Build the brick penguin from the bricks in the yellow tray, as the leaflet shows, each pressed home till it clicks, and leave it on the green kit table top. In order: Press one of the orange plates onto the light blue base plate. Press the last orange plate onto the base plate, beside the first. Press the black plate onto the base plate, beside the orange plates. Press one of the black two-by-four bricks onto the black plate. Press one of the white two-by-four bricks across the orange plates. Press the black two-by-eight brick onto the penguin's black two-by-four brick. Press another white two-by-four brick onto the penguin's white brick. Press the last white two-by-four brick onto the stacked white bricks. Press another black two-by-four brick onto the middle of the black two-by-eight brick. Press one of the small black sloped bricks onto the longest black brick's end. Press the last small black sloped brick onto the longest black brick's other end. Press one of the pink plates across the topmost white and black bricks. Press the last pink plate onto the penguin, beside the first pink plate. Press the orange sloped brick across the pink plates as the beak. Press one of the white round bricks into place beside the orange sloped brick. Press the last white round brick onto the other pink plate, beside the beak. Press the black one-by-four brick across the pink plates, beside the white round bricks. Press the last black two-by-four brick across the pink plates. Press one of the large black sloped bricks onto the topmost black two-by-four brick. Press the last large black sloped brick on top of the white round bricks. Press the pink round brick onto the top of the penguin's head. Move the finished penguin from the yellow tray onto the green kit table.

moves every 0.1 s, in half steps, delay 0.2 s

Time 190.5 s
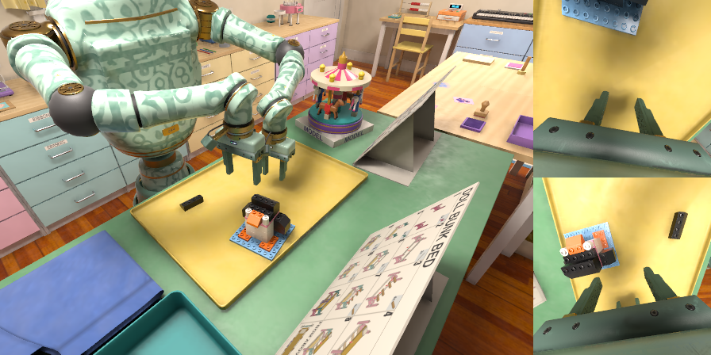C539 R483616393500600500415500553073e415557370 L505636421500600500414500550047e518568491

R461524510500550500500
R453528513500560502505
R447530515502568502500
R443532517502574502500
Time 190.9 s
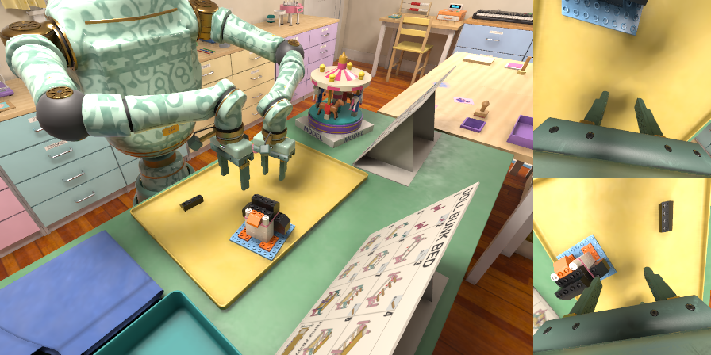C539 R478619394501600499431501572073e411558367 L505636421500600500414500550047e518568491

R441532517500578502500
R441530517500578502500
R441530517500578500500
R441532517500576500500
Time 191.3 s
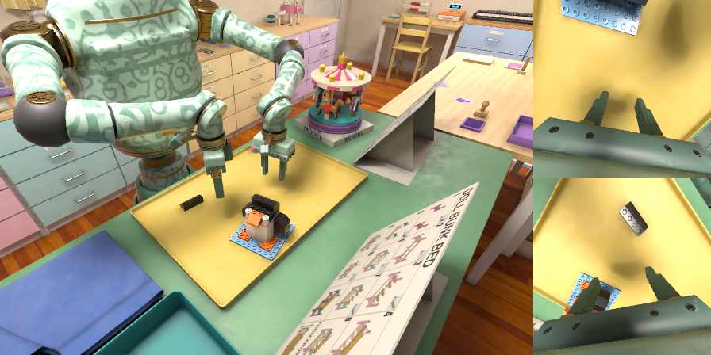C539 R464627398500600500485500599078e405558363 L505636421500600500414500550047e518568491

R441532517502576502500
R443530517502574502500
R451530513500566502500
R459530512500556502500
